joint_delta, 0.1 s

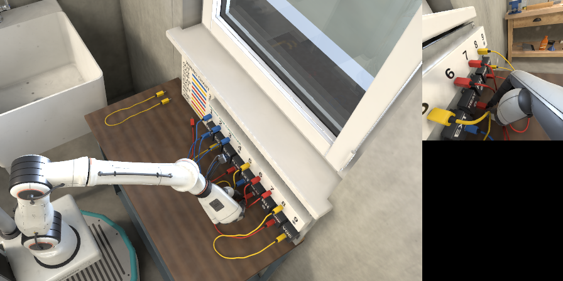R joints 23 7 102 -38 38 96, 679 -289 67, 65 13 -75, -4 -98 -21, 0, tips 21 52 178, 23 76 179, 9 62 105, -14 57 93, -30 56 84. Torso joints 179. Base. Camera 226 -631 1248, 35 43 -83, 83 -56 7

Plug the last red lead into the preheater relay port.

R500501498501500499500t501516495i502487496m500499495r500500496l501500496
